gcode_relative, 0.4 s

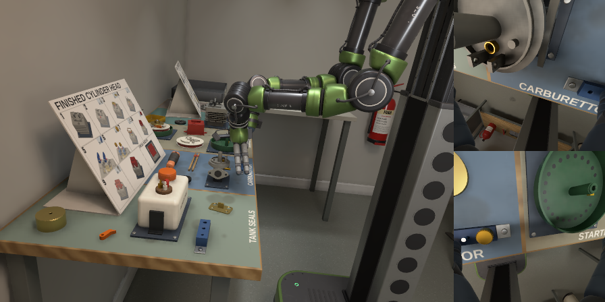R 469 -120 37, 15 -25 -96, 6 -96 26, 126, tips 0 -101 128, 12 102 129, -12 102 129. L 466 99 34, -15 25 -96, 7 -96 -27, 126, tips 0 103 127, 12 -103 129, -12 -103 128. Base. Camera 480 1009 426, 4 -94 -34, -99 -7 9

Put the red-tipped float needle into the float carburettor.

T1 G91 G1 X-0.6 Y-0.1 Z0.6
T1 M100 (thumb) 0.0 -1.6 -1.6
T2 G91 G1 X0.0 Y-0.5 Z0.3
